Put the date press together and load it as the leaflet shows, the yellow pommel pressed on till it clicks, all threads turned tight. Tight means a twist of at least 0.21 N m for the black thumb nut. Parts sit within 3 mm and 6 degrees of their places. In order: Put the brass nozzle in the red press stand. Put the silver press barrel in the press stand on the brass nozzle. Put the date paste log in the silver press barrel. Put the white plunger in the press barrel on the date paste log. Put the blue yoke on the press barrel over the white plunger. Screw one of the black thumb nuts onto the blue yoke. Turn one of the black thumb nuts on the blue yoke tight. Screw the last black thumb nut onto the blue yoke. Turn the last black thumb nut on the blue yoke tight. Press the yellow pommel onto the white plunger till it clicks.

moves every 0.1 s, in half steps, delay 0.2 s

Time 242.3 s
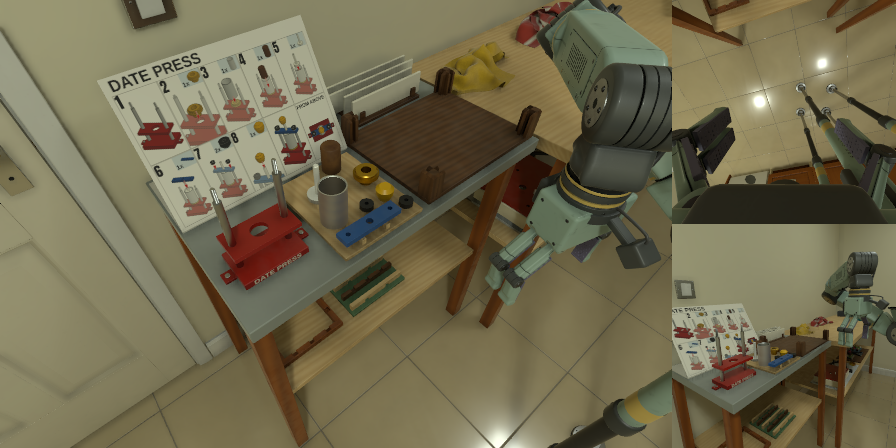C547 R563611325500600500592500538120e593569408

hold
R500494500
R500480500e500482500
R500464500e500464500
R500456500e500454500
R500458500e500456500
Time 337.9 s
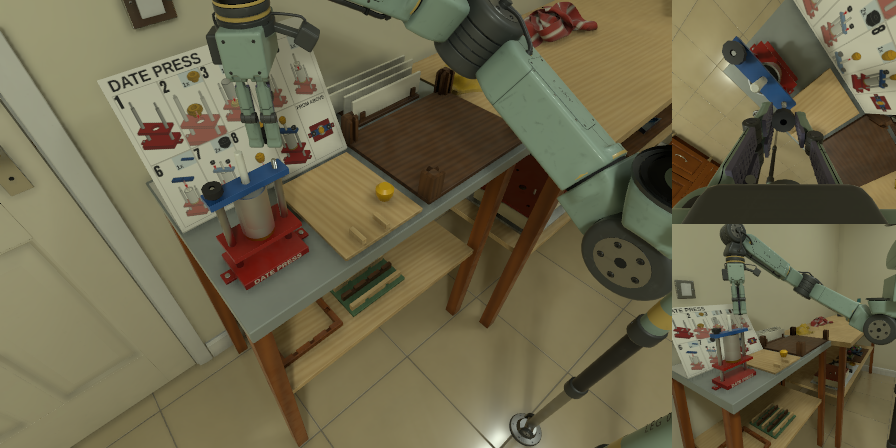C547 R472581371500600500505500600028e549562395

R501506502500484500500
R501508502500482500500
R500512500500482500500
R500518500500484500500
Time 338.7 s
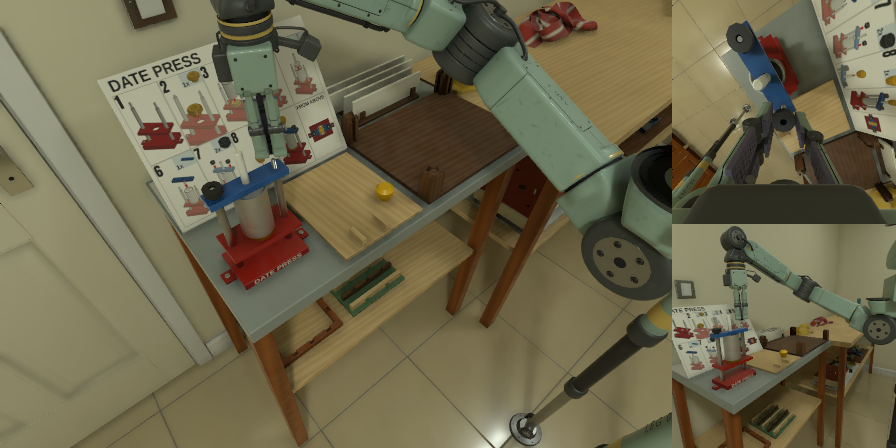C547 R472588371500600500484500599028e549566398

R500520500
R500518500
R500524500
hold
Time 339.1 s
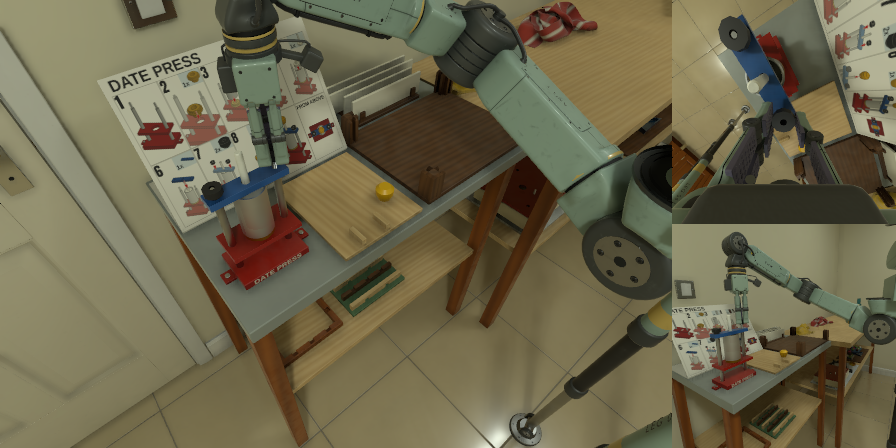C547 R473590371499600500484500599028e550567399

hold
R497522499
hold
R497520499
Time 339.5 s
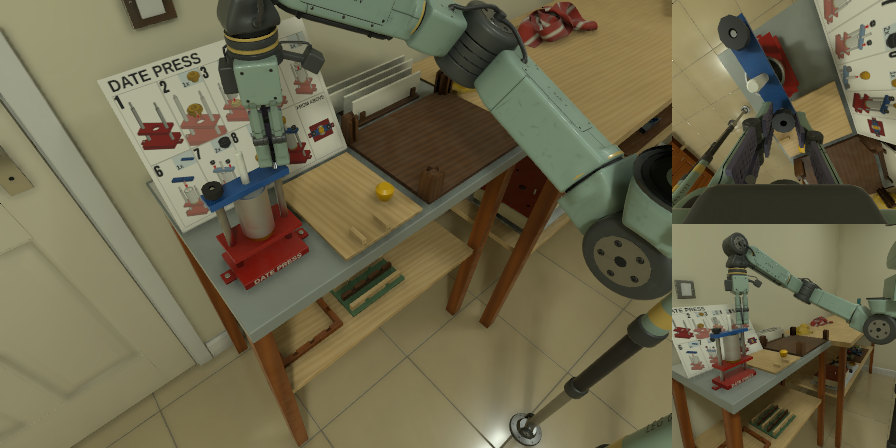C547 R473590371499600500484500599027e550568399

R497512499
R497502499
R497496499
R496490497
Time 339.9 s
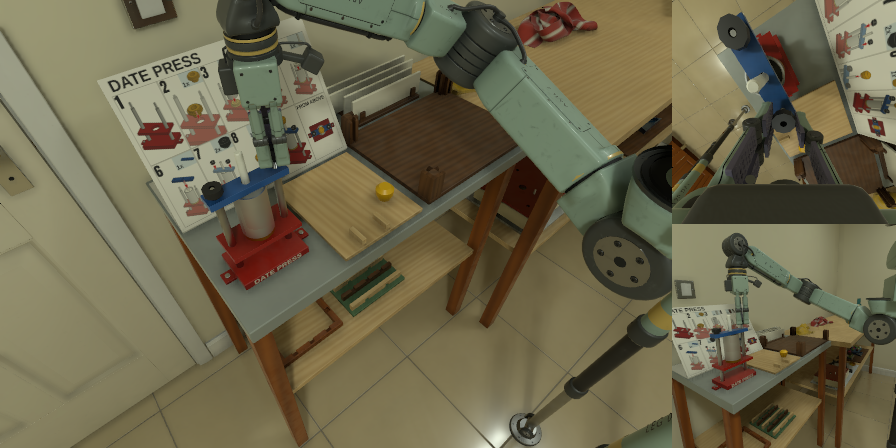C547 R473591371500600500484500599027e550568399

hold
hold
hold
hold
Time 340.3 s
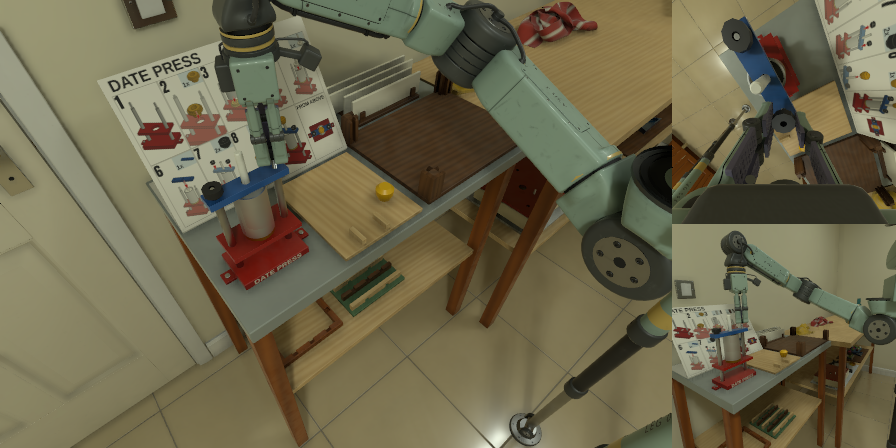C547 R472589371500600500484500599027e549567398

hold
R500504500
R500508500
R500512500
R500514500
R500514500
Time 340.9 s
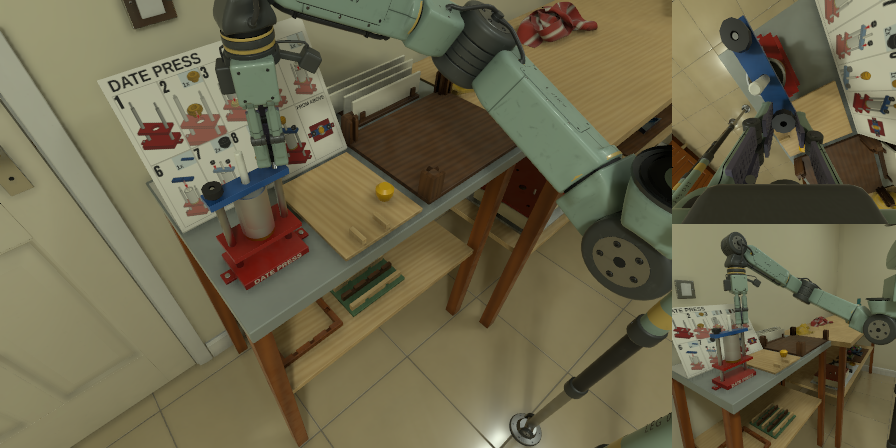C547 R472591371500600500484500599027e549568398

R498512501
R500506500
hold
hold
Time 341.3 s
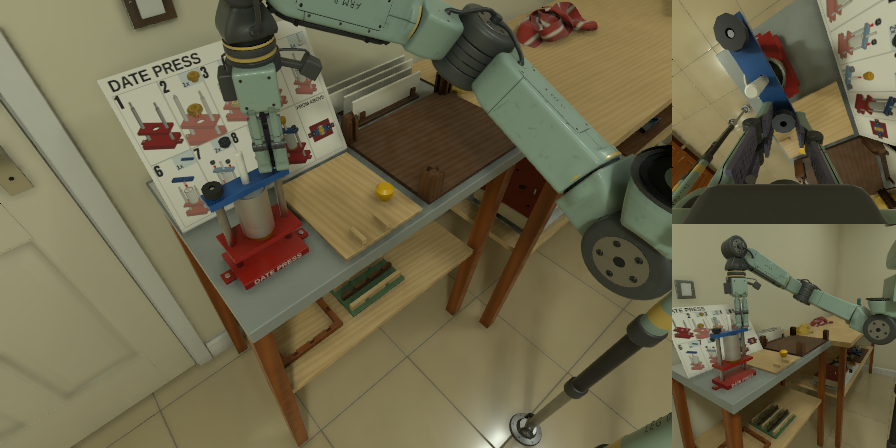C547 R472593371501600500484500599027e549569399

hold
R500498500500498500510
hold
hold
hold
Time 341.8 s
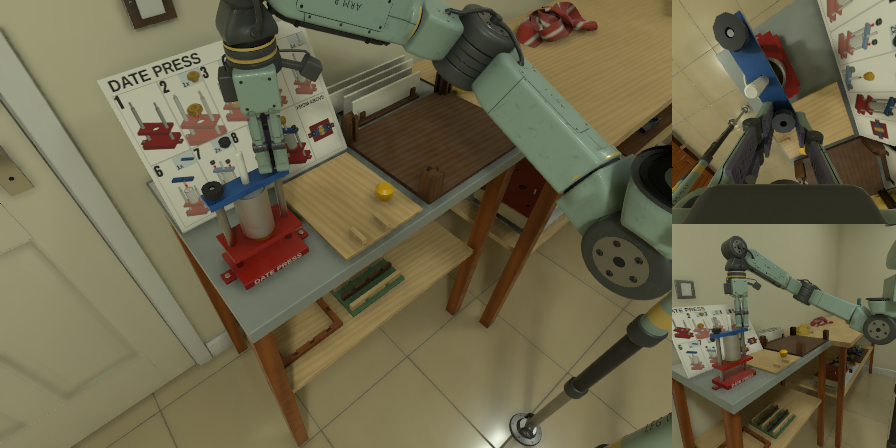C547 R472593371500600500483500599029e550569399

hold
R498500501500504500463
R498500501500506500500
R499500498500506500500
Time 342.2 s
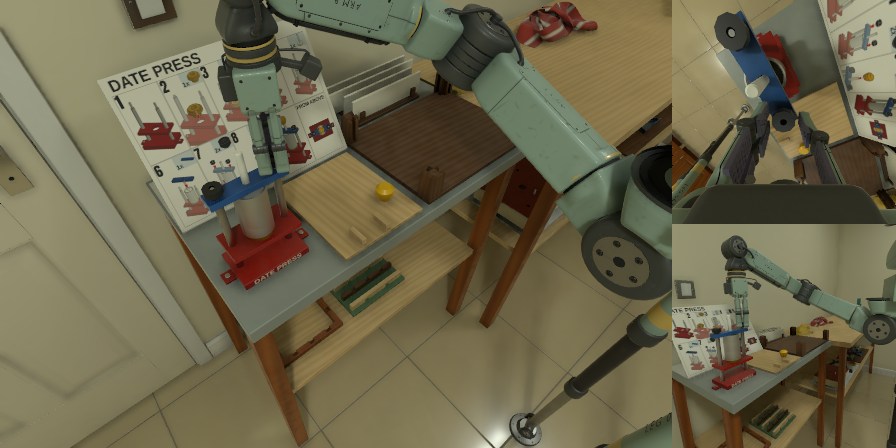C547 R472593371500600500483500599038e550569399

R500500500500506500500
R500502500501514502500
R500502500501528502500
R500504500500560500500
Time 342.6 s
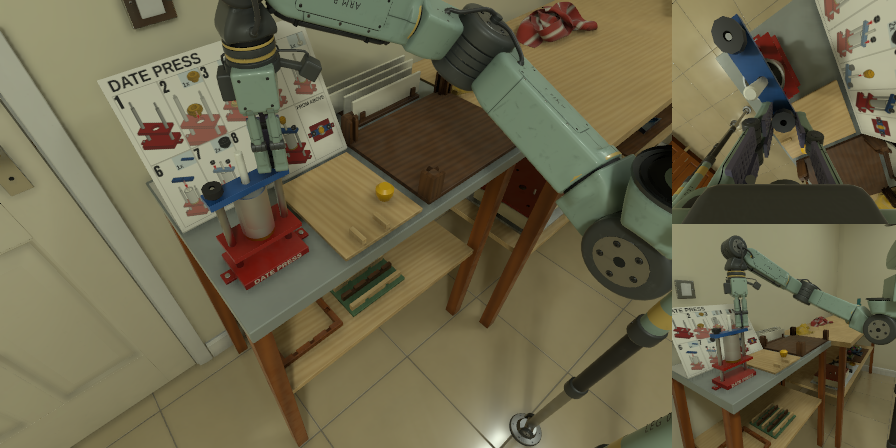C547 R472593371500600500488500599028e550568399

R500504500500592500500
R500504500500610500500e515472494
R500504500500614500500
R500504500500612500500
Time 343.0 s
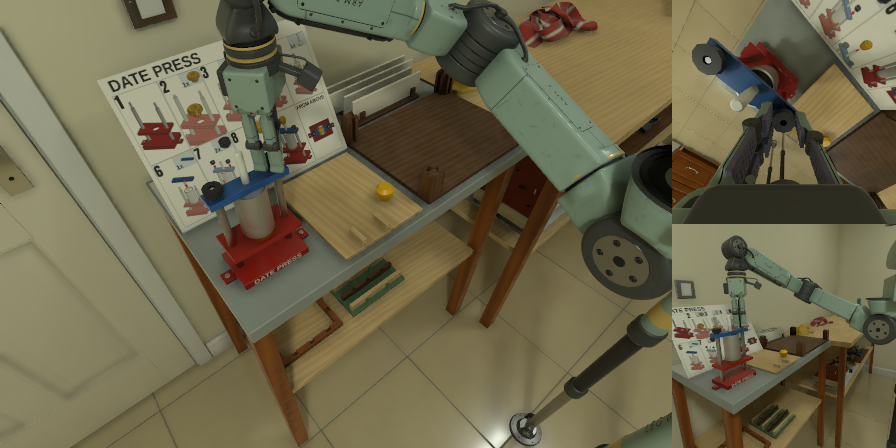C547 R472593371500600500537500593028e552565399

R499502498500612500500
R499502498500612500500
R497502499500610500500
R497502499500612500500e503492496
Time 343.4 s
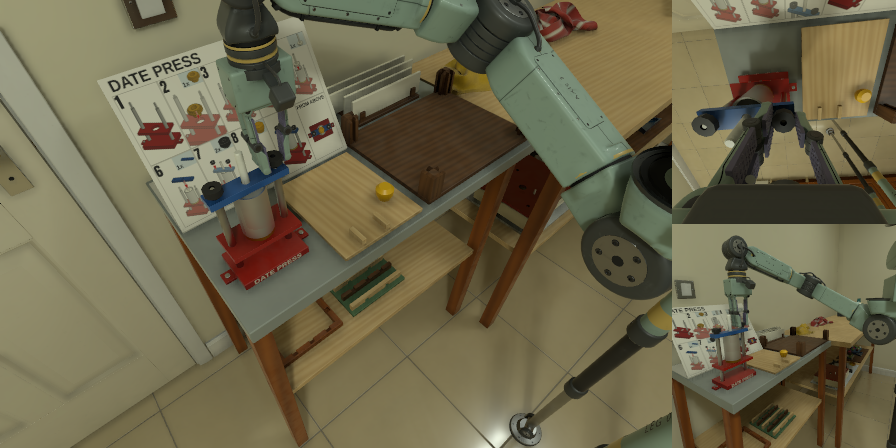C547 R472593371500600500593500536028e555559397

R497502499500612500500e500500500
R497502499500610500500e499506503
R497502499500612500500
R497502499500610500500e498504501
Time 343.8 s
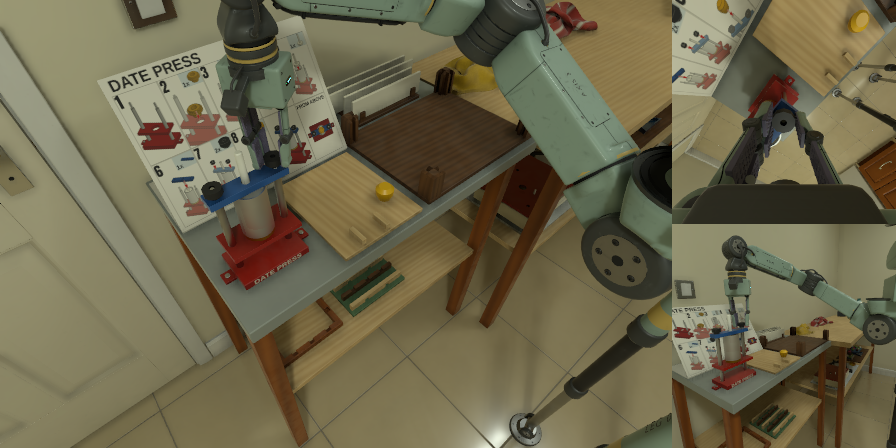C547 R473593371500600500590500456028e555558396

R496502500500612500500
R496502502500610500500e500502500
R496502502501612502500e501502502
R496502502501612502500e497508504
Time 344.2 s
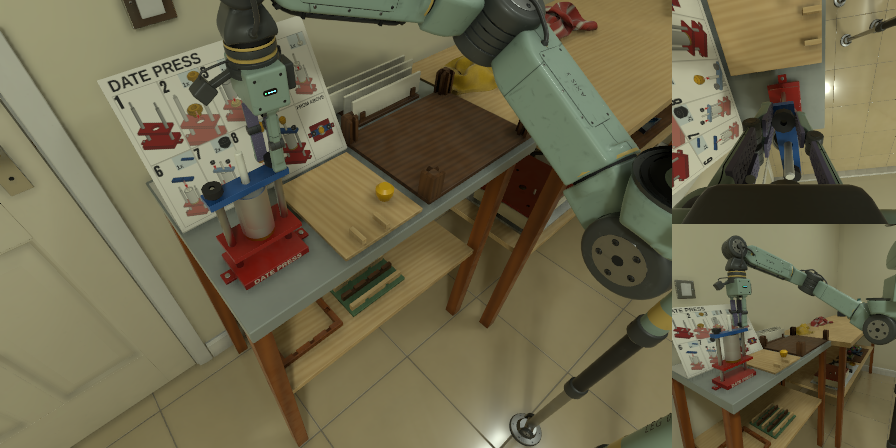C547 R473593371501600500530500405028e555557396

R496502502501612502500e499502503
R496502502501612502500e502496499
R496502502501612502500e501500502
R497502504501612502500e500500500
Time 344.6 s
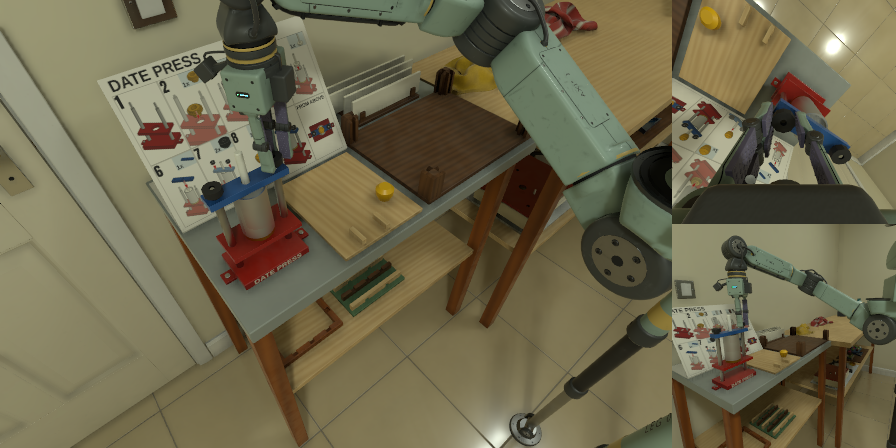C547 R472593371500600500451500413028e555557396

R499502503500612500500e498504501
R499502503502612499500
R499502503502610499500e498502501
R499502503502612499500
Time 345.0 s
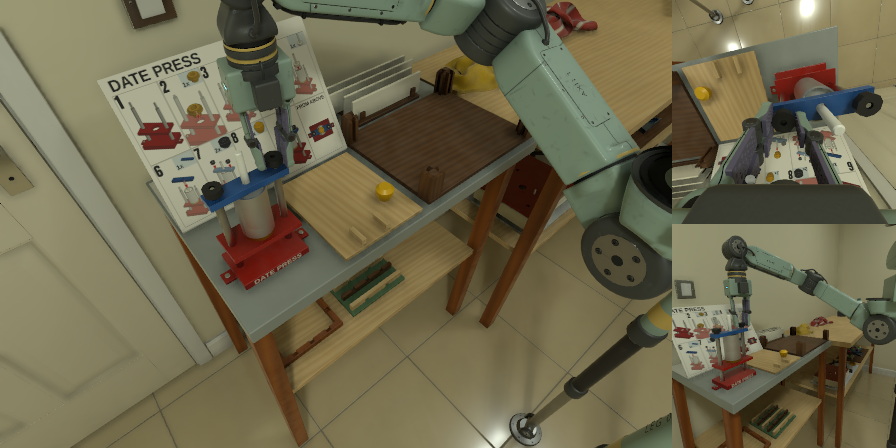C547 R472593371500600499403500475028e555557396

R499502503500612500500e506486494
R499502503500612500500e505492497
R501502502502604499500e500500500
R501500502502566499500
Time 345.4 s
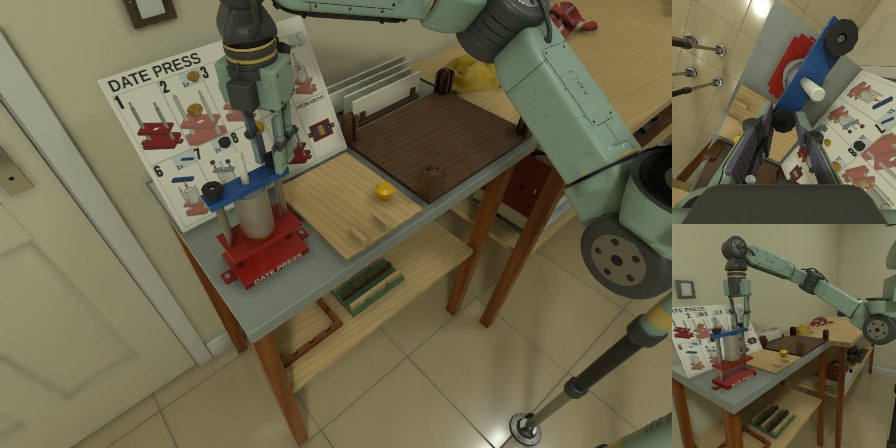C547 R472593371500600500416500554028e556556395

R501500502500526500500
hold
hold
R500500500500498500510
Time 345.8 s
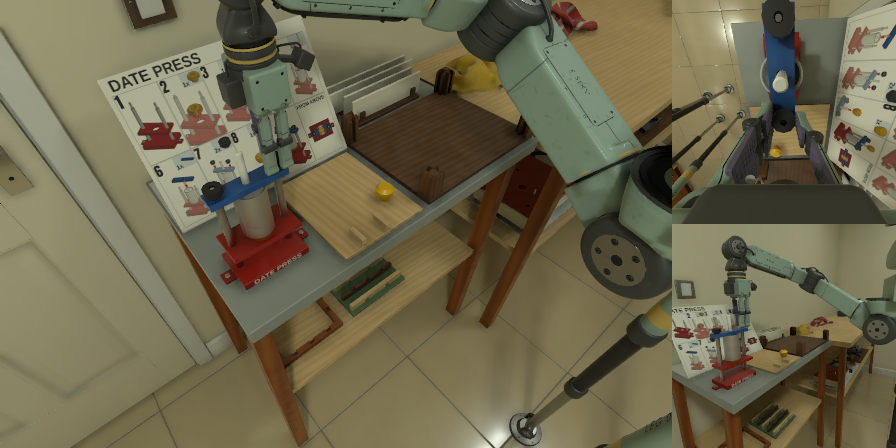C547 R472593371500600500443500582028e556555395

R501500502500488500509
R501500502500450500500
R500500500500410500500
R499502498502390499500
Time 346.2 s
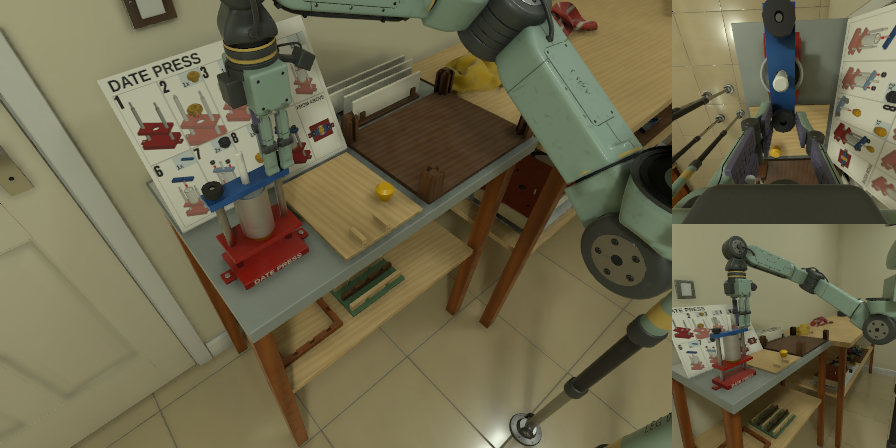C547 R472593371500600500437500578036e556556396

R499502498502386499500
R500500500500388500500
R500500500500386500500e487532509
R500500500500386500500
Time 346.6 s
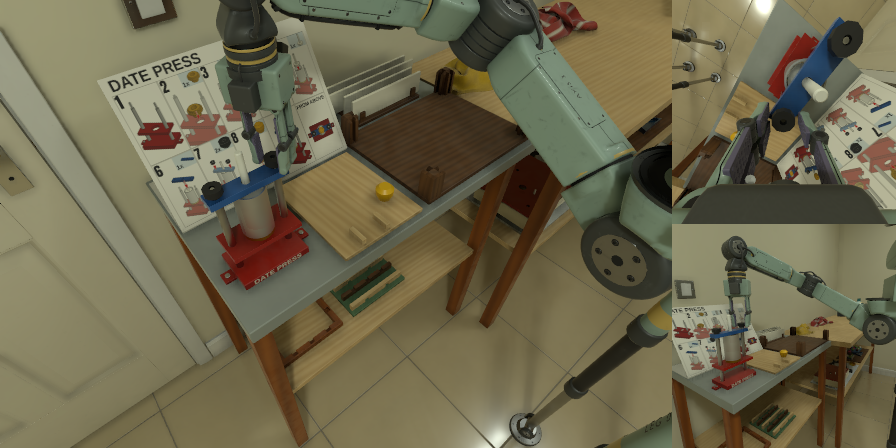C547 R472593371500600500400500510037e553562398

R500500500500384500500
R500500500500386500500e498504501
R500500500500386500500
R500500500500386500500
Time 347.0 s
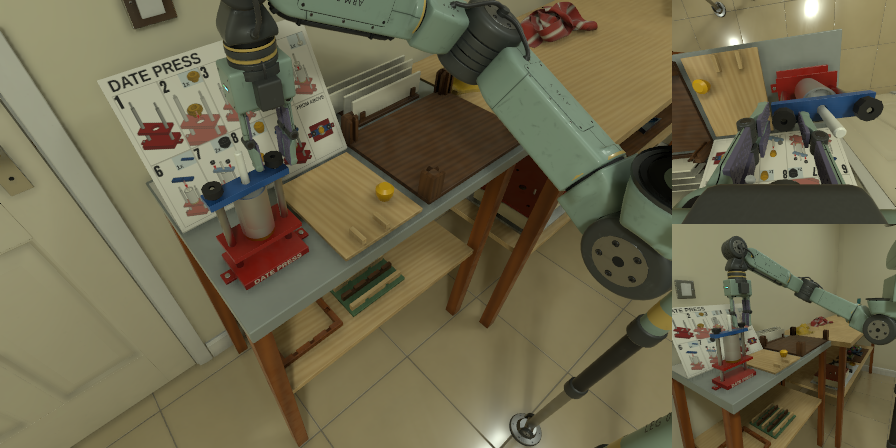C547 R472593371500600500426500433037e551566399

R500502500500384500500e500498500
R500500500500388500500
R500498500500388500500e500500500
R500500500500386500500e502494499
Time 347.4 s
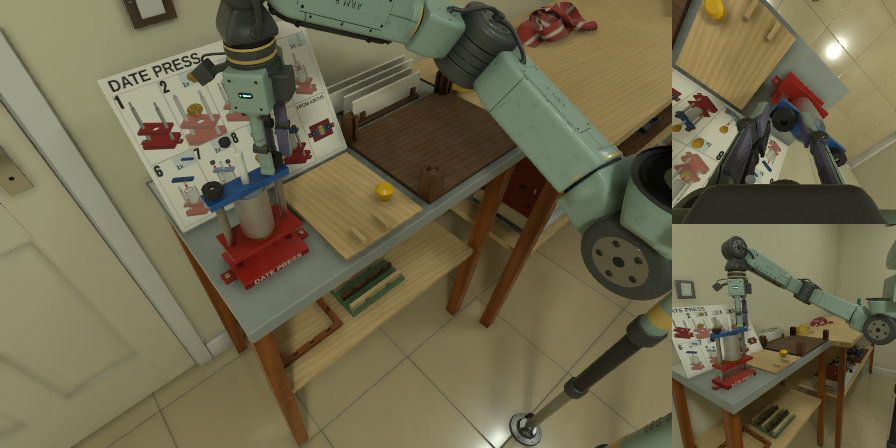C547 R472593371500600500500500400037e551567399

R500500500500386500500
R500500500500386500500e502498499
R500502500500386500500e502496499
R501500502500386500500
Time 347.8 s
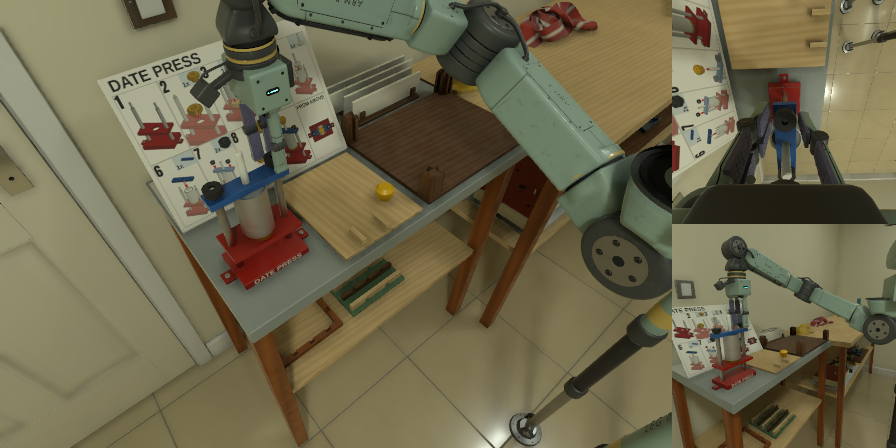C547 R472593371500600500574500432037e551567399

R500500500500384500500e502498499
R500500500500386500500
R500498500500386500500e500500500
R500500500500386500500e502494499
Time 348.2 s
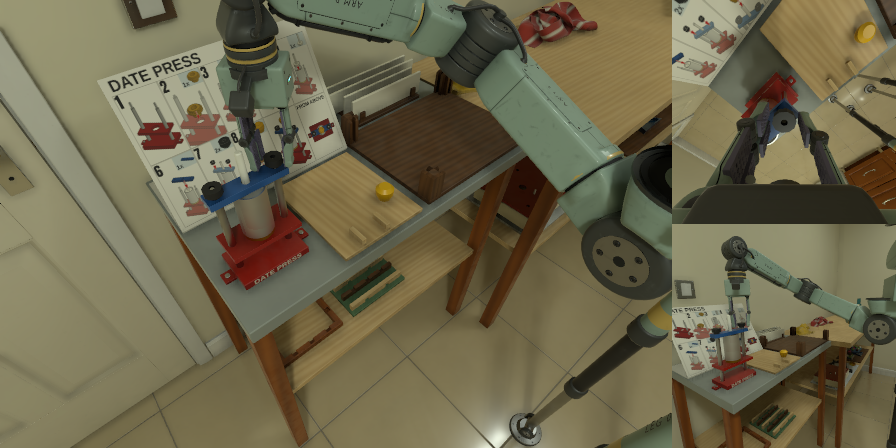C547 R472593371500600500600500509037e551567399

R500500500500386500500
R500500500500386500500e496508502
R500502500500388500500e502496499
R500500500500388500500
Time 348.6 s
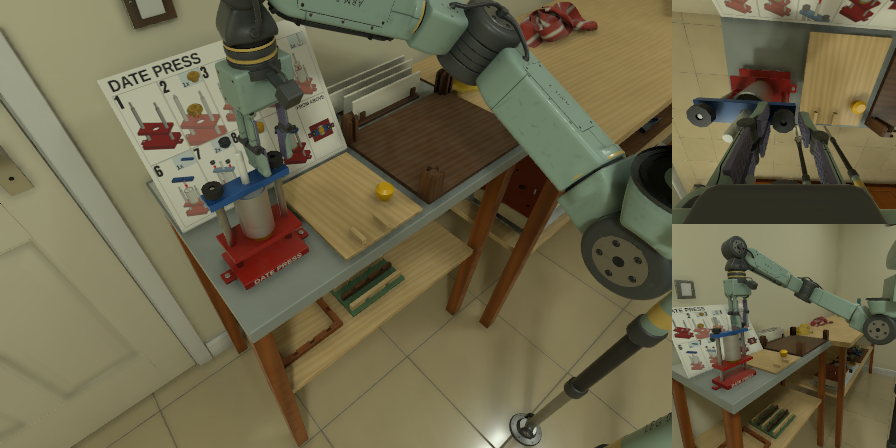C547 R472593371500600500560500580037e550567399

R500498500500394500500
R500500500500430500500
R500502500500474500500
hold
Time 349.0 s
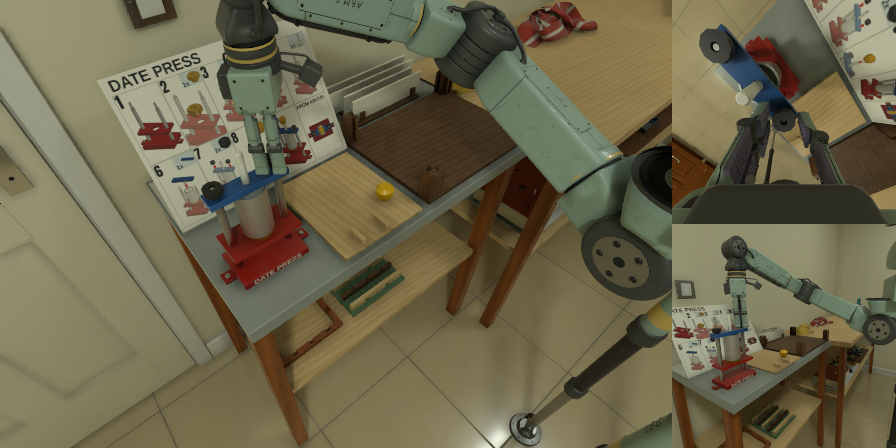C547 R472593371500600500487500599037e550569399

hold
R500500500500502500463
R500500500500512500500
R500500500500550500500
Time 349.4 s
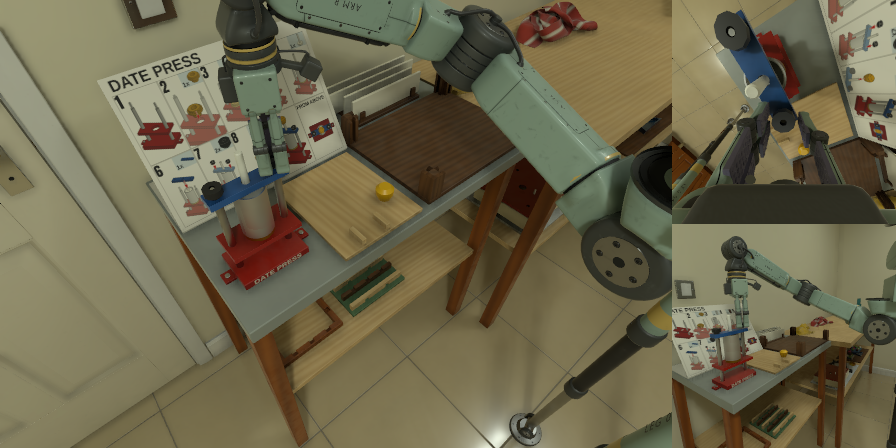C547 R472593371500600500483500598037e550569399

R500500500500590500500
R500500500500610500500
R500500500500614500500
R500500500500614500500e514468492
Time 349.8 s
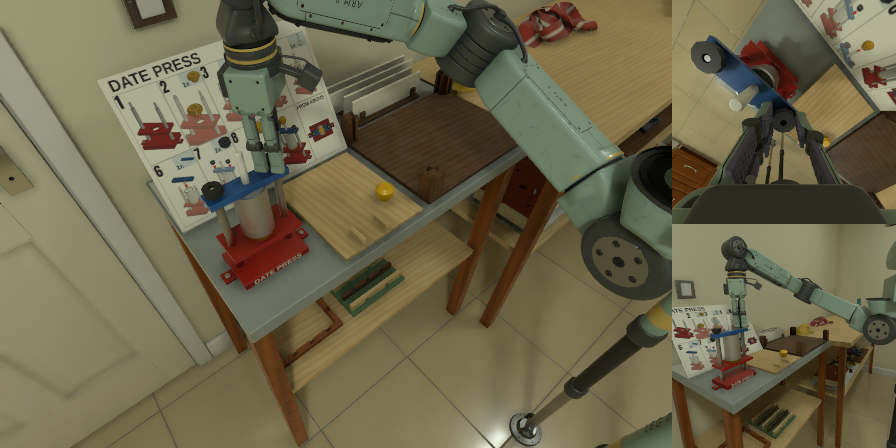C547 R472593371500600500537500593028e551566399

R498500501500614500500
R498500501500612500500
R498498501500614500500
R498498501502614499500e507482492
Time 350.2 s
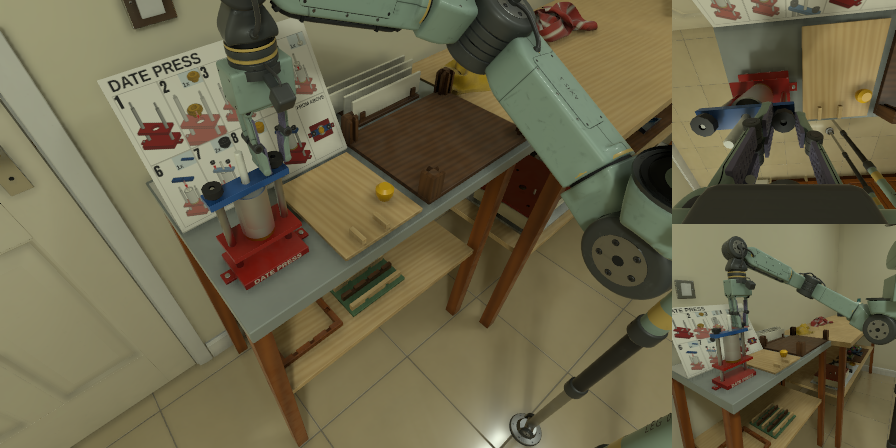C547 R472593371500600500593500536027e554560397

R498498501502614499500e502492495
R498498501500614500500e497500499
R498498501500614500500e497500499
R498498501500614500500e496502500
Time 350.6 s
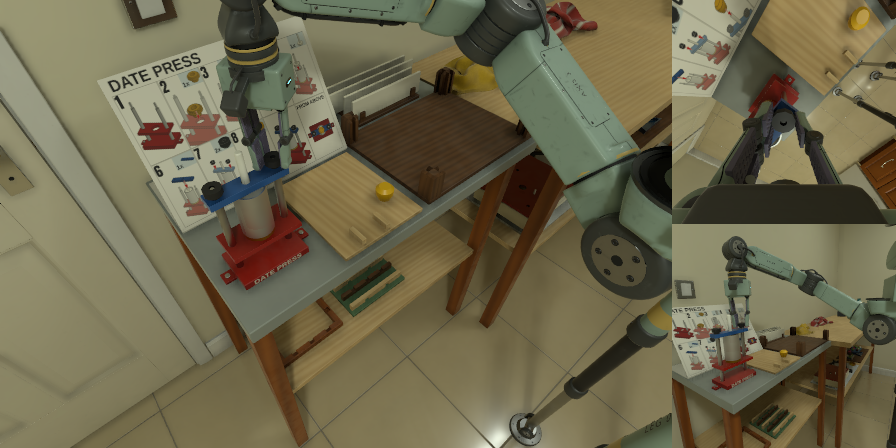C547 R473593371500600500589500455027e555558397

R498498501500616500500e497500499
R498498501500616500500e498496496
R498498501500614500500e497500499
R498498501500614500500e497500499
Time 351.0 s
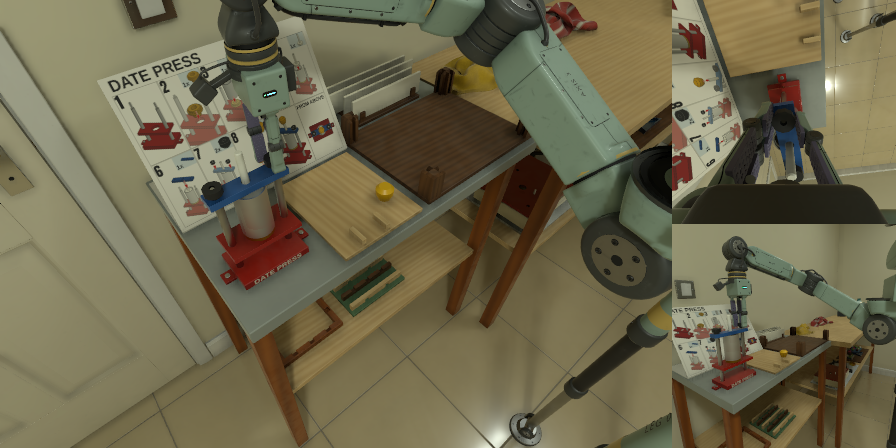C547 R472593371500600500526500404027e555558396

R498498501500614500500e496504500
R499498503500614500500
R499498503500616500500e497500499
R499498503500614500500
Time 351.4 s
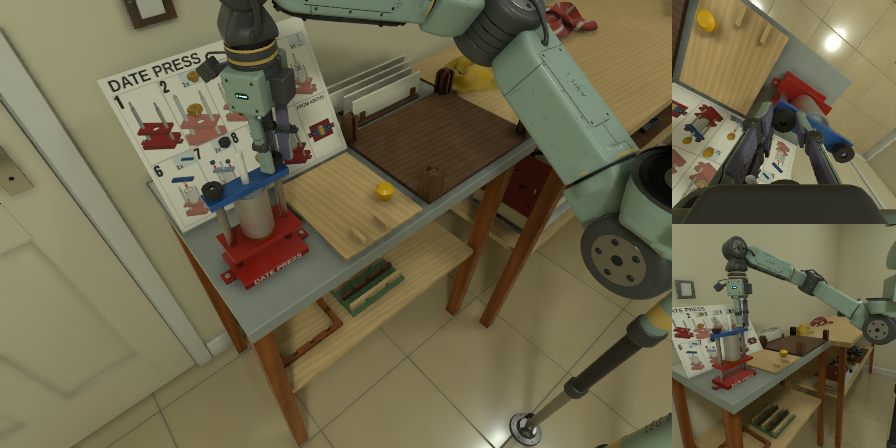C547 R472593371500600500447500415027e556557396

R499498503500614500500e496506502
R499498503500614500500
R499498503500616500500e497502499
R499498503500616500500e500500500
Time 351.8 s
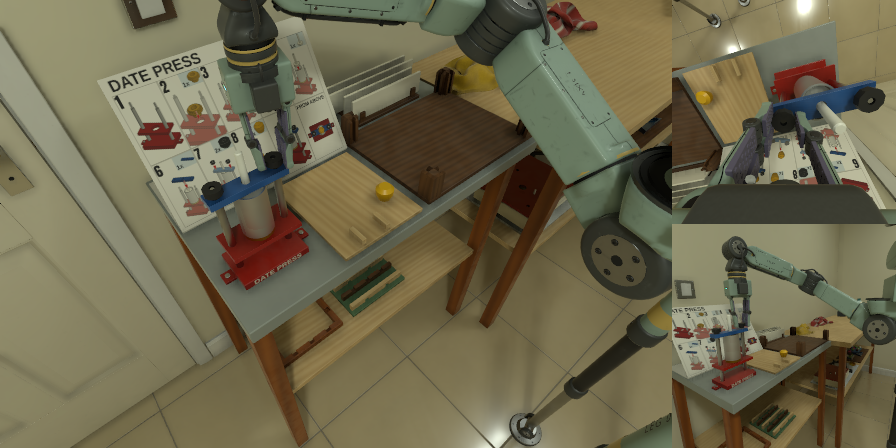C547 R472593371500600500402500481027e555557396

R501498502500614500500
R501498502500614500500
R501498502500608500500e507482492
R500498500500568500500
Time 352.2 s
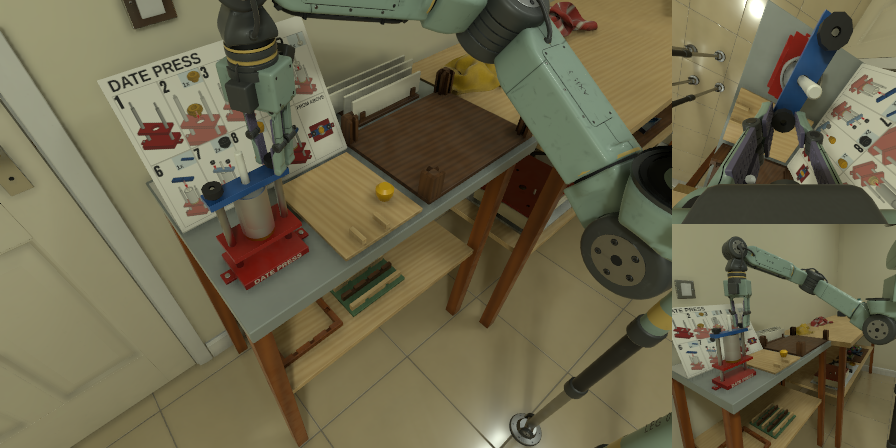C547 R472593371500600500421500561027e557554395

hold
hold
hold
hold
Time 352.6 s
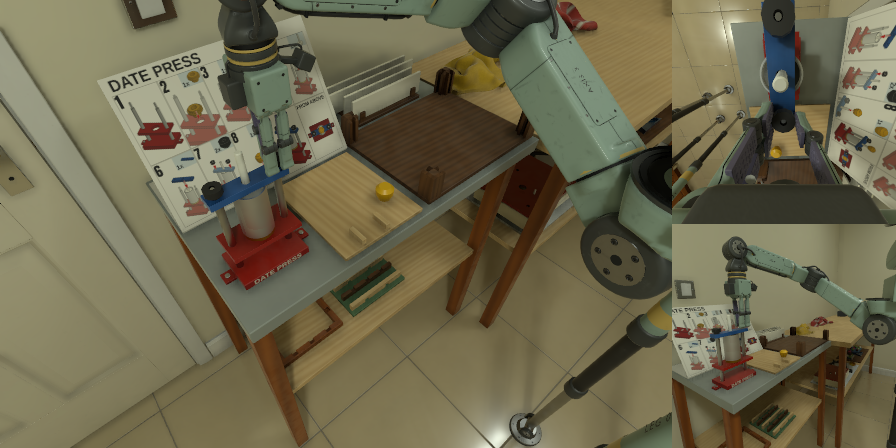C547 R472593371500600500442500582027e557554395

R500496500
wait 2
R500494500500498500510
R500494500500490500500
R500494500500452500500
R502496499500410500500
R500502500502388499500e482536514
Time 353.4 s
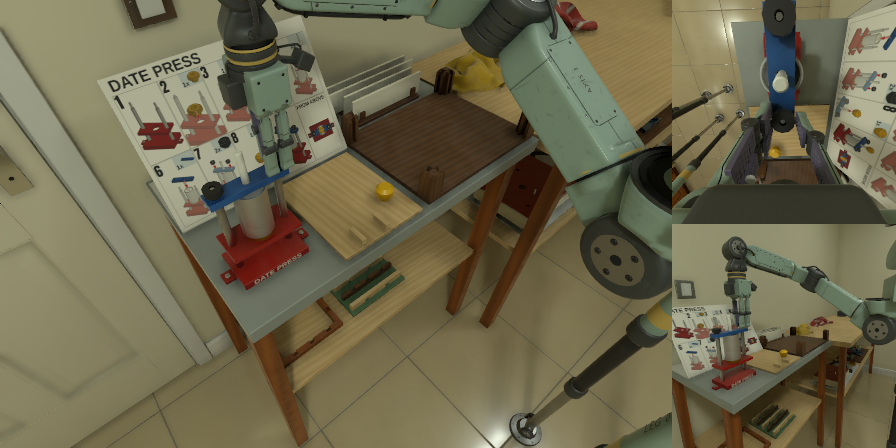C547 R472593371500600500437500578037e557554395

R500504500502384499500
R500502500500386500500
R500500500500388500500
R500500500500386500500
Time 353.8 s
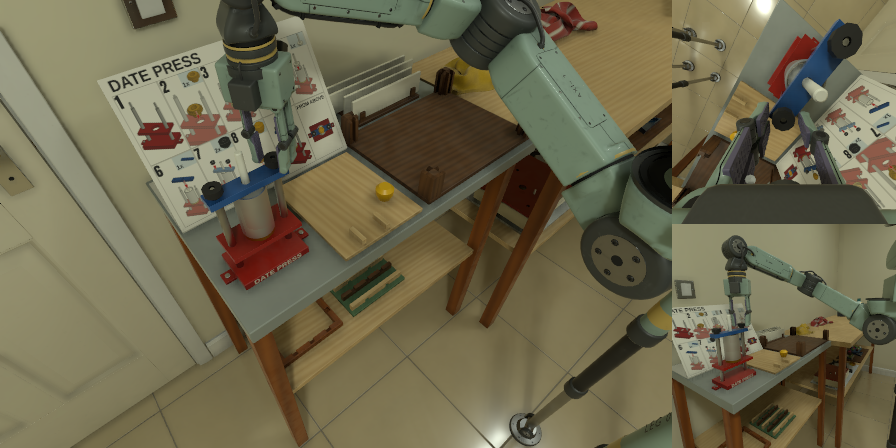C547 R472593371500600500400500509037e554561398

R500502500502386499500
R500500500500386500500
R500500500500386500500e496506500
R500500500500384500500
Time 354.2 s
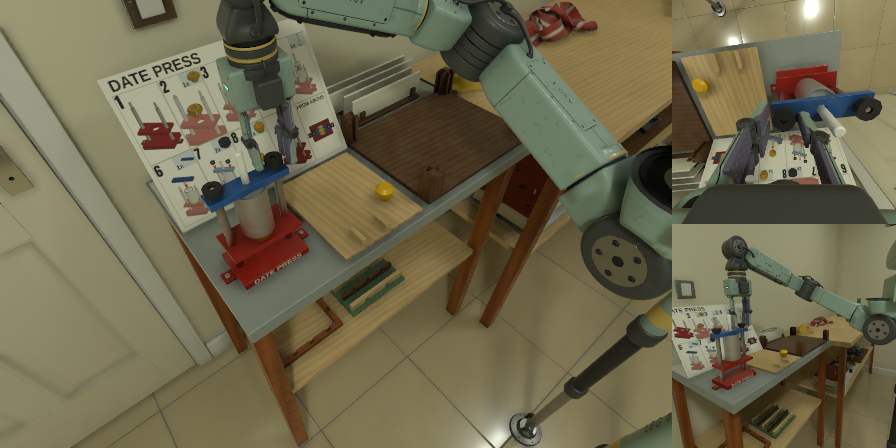C547 R472593371500600500426500433037e551566399

R500500500500388500500e498504501
R500500500500388500500e502494499
R500500500502384499500
R502500499500384500500e500498500
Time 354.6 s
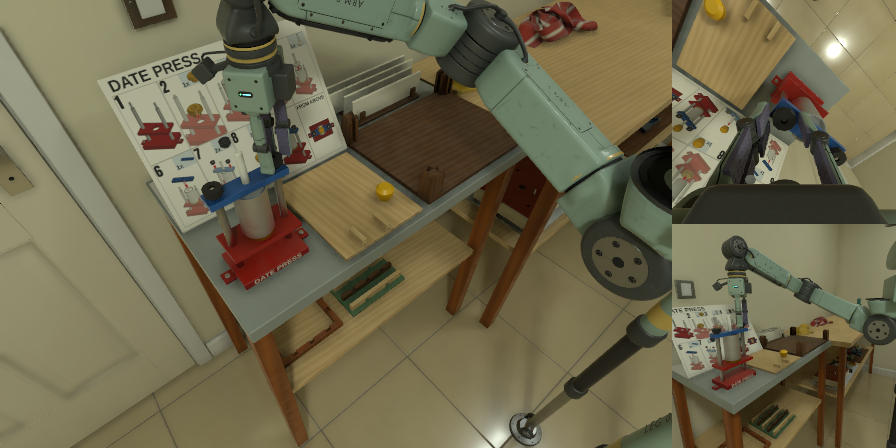C547 R472593371500600500499500400037e551567399

R500502500500384500500e502494499
R501500502500386500500
R500500500500386500500e496504500
R499500498500384500500e500498500
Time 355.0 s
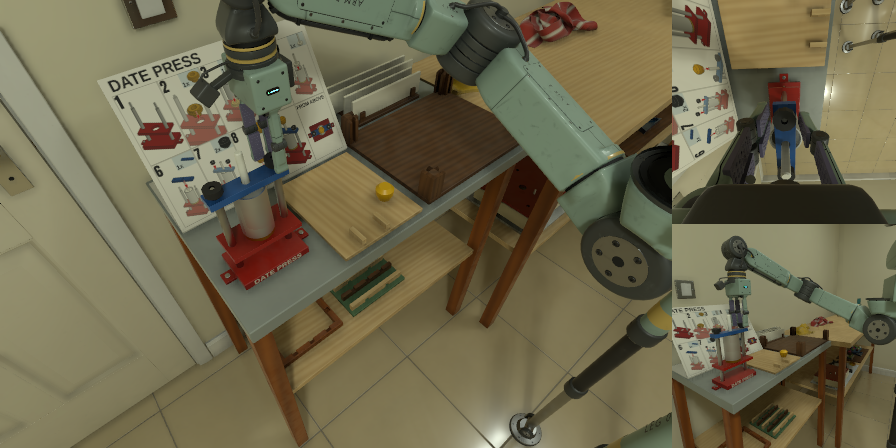C547 R472593371500600500574500432037e551567399

R500500500500384500500
R500500500500386500500e502496499
R498500501500386500500
R500498500500386500500e497502499
